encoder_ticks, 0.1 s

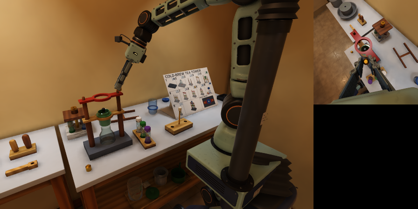R joints -33 0 -11 108 26 53 122, 434 267 1059, 19 46 -87, 92 -40 -1, 20. Torso joints 245. Base. Camera -260 537 1278, 76 -51 -40, -56 -83 -1
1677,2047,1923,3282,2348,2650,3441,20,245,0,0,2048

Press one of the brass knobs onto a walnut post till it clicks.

1688,2076,1916,3240,2354,2662,3438,0,245,0,0,2048
